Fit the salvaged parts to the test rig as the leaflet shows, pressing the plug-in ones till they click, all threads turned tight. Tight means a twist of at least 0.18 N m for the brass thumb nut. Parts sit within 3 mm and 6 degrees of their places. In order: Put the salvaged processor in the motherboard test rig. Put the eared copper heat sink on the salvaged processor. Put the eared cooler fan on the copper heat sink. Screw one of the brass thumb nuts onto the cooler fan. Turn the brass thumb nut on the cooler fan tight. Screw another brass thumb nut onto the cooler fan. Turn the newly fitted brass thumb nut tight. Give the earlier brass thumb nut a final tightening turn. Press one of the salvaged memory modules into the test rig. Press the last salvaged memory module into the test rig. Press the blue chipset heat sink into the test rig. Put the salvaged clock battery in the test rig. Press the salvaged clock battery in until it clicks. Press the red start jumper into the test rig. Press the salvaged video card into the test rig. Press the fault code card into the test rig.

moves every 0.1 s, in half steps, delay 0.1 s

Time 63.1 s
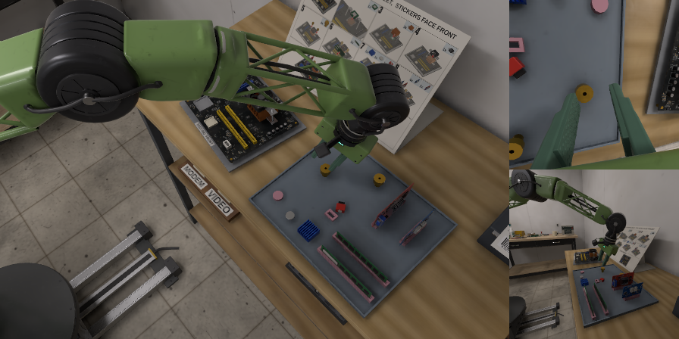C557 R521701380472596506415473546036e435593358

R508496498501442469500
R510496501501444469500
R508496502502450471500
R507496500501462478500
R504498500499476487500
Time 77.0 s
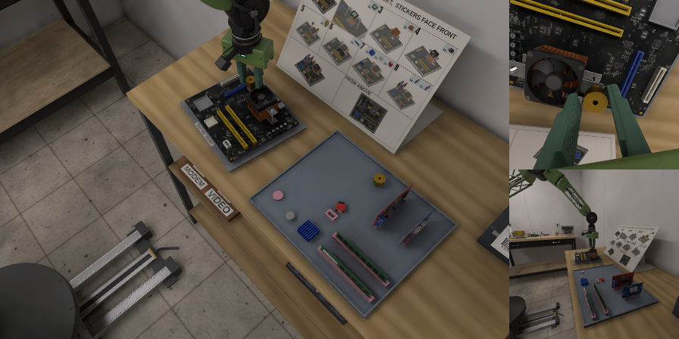C557 R482697437500600500405500532032e407554399

R500500500500422500500
R500500500500420500500
R500500500500420500500
R500500500500422500500
R500500500500422500500
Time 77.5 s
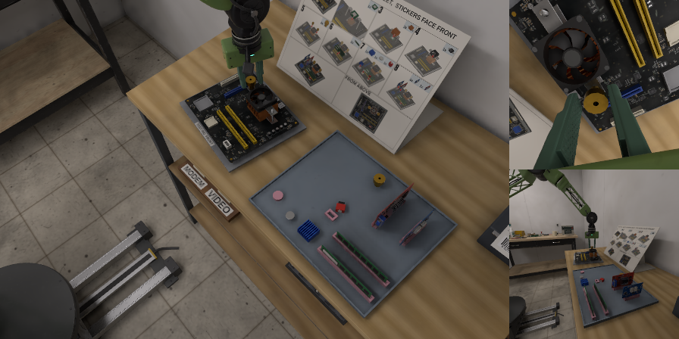C557 R482697437500600500410500457032e407554399

R500500500500422500500
R500500500500422500500
R500500500500422500500
R500500500500422500500
R500500500500422500500
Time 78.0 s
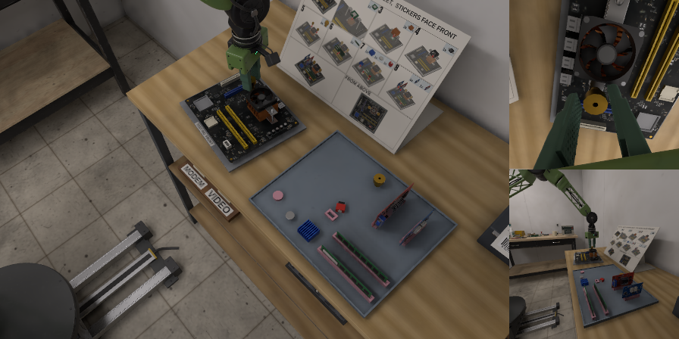C557 R482697437500600500464500407032e407554399

R500500500500422500500
R500500500500440500500
R500500500500472500500
hold
hold
